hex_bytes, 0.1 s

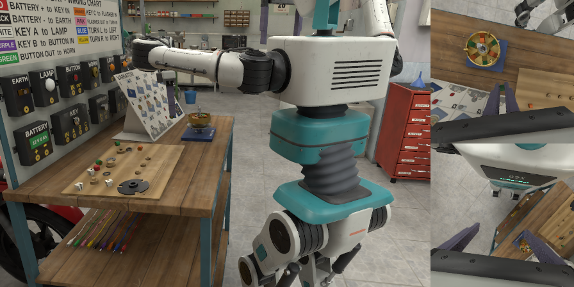R 230 42 1139, 0 100 0, -91 0 -42, 128. L -168 323 1191, 9 100 -5, 20 -7 -98, 13. Base. Camera 1264, 0 36 93, 100 -1 0

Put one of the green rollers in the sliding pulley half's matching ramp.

8008008008008008000008E07A87BA7E78267C1F00800800800
